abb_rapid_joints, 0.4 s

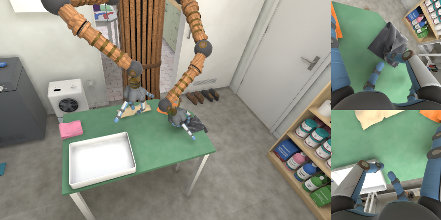R joints 41 101 -126 109 89 -52 35, 618 -227 1058, 0 1 -100, 87 50 0, 23, tips 0 -21 179, 146 0 158, 0 21 179, -146 0 158. L joints 3 67 -117 60 68 -92 -19, 666 111 883, -3 62 -78, -2 78 62, 22, tips 0 21 179, 145 0 157, 0 -21 179, -146 0 158. Torso joints 555. Base. Camera 1398 -402 1860, -64 30 -70, 34 94 9
T_ROB_R: MoveAbsJ [40.7,101.5,-126.4,109.5,89.5,-51.8,35.2], vmax, fine, tool0;
T_ROB_R: g_MoveTo 22.7;
T_ROB_R: Set_thumb [0.0,-21.1,179.1];
T_ROB_R: Set_index [145.6,0.0,158.0];
T_ROB_R: Set_middle [0.1,21.2,179.2];
T_ROB_R: Set_ring [-146.1,0.1,157.5];
T_ROB_L: MoveAbsJ [3.3,67.5,-117.3,60.2,67.6,-91.9,-19.0], vmax, fine, tool0;
T_ROB_L: g_MoveTo 22.2;
T_ROB_L: Set_thumb [0.0,21.1,179.1];
T_ROB_L: Set_index [145.4,0.1,157.2];
T_ROB_L: Set_middle [0.0,-20.6,178.8];
T_ROB_L: Set_ring [-145.8,-0.2,157.9];
Set_torso [555.5];
Set_base [0.0,0.0,0.0];

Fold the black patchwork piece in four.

T_ROB_R: g_MoveTo 22.8;
T_ROB_R: Set_thumb [0.0,-20.9,179.0];
T_ROB_R: Set_index [145.8,0.0,157.4];
T_ROB_R: Set_middle [0.0,21.9,178.4];
T_ROB_R: Set_ring [-145.8,0.1,157.6];
T_ROB_L: MoveAbsJ [14.4,71.5,-115.4,75.5,67.6,-87.8,-17.1], vmax, fine, tool0;
T_ROB_L: g_MoveTo 22.0;
T_ROB_L: Set_thumb [0.0,21.2,179.1];
T_ROB_L: Set_index [145.4,0.1,158.2];
T_ROB_L: Set_middle [0.0,-20.8,179.2];
T_ROB_L: Set_ring [-146.1,-0.2,157.6];
